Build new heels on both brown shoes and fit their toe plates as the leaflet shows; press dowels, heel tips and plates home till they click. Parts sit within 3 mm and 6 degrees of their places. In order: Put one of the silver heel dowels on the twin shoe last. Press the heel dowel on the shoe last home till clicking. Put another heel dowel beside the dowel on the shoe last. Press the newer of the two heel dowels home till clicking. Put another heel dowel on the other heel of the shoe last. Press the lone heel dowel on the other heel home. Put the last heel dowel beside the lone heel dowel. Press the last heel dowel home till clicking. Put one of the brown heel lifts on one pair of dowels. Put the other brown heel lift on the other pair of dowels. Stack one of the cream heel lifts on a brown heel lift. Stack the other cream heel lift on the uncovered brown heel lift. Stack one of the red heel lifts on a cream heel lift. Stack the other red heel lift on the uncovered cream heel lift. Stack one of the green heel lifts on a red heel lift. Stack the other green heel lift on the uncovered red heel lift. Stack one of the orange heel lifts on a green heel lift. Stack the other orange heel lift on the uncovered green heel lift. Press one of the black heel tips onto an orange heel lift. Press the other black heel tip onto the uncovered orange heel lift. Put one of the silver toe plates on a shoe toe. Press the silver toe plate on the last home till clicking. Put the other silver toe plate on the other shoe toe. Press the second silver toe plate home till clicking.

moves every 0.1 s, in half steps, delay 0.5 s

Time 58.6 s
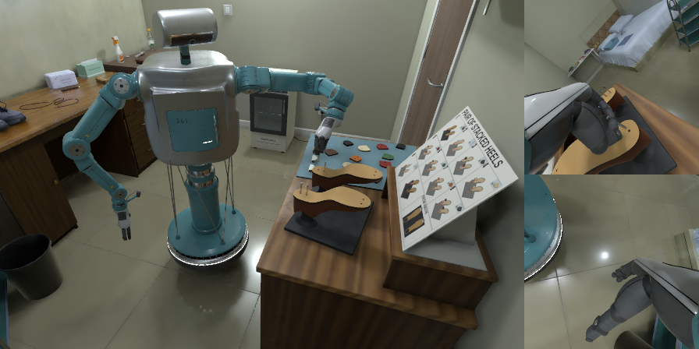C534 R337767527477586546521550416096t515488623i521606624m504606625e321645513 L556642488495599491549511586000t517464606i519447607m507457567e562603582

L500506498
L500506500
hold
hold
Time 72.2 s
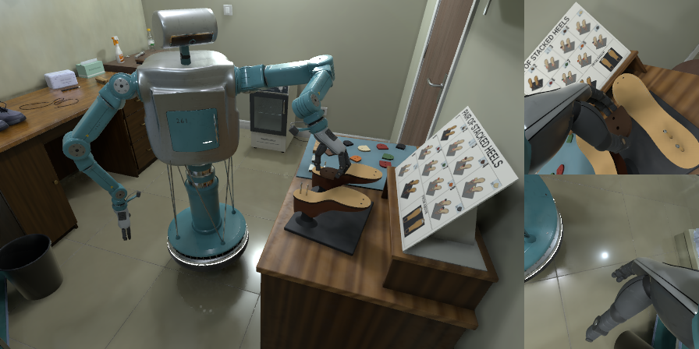C534 R337766527477586546521550416096t515488623i521606624m504606625e321645513 L557635453500600500413500550052t515490625i524423626m506423625e559577535

L467514492500502500500
L488518498
L500518500
L500516500
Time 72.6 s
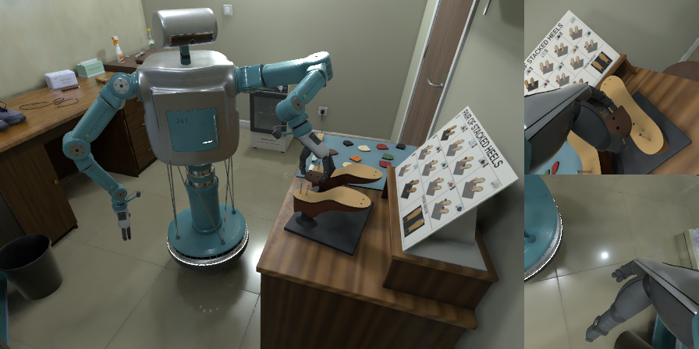C534 R337766527477586546521550416096t515488623i521606624m504606625e321645513 L543637450500600500414500551052t515490625i524423626m506423625e555574528

L500510500
hold
hold
hold
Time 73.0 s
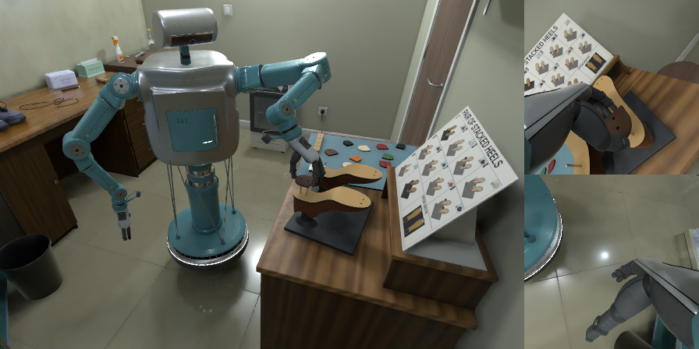C534 R337766527477586546521550416096t515488623i521606624m504606625e321645513 L538640448501600500414501551052t515490625i524423626m506423625e552573523

L500512500
L500526500500498500500
L500532500
L500532500e490498490
